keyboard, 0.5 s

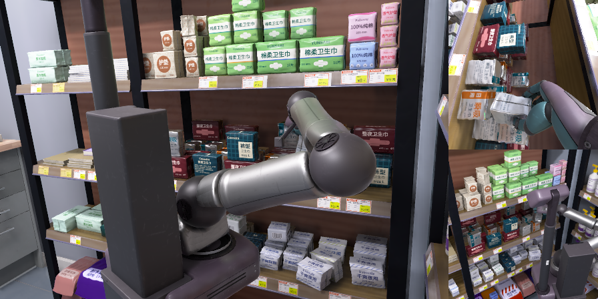R 241 253 1079, 58 66 48, -48 -21 85, 34, tips 16 21 125, 21 70 126, 4 71 125, -13 65 122, -28 66 109. Base. Camera 1330, -2 25 97, 100 7 0

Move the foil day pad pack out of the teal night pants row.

> a36 f1 w81 i5 q25 l4 x15
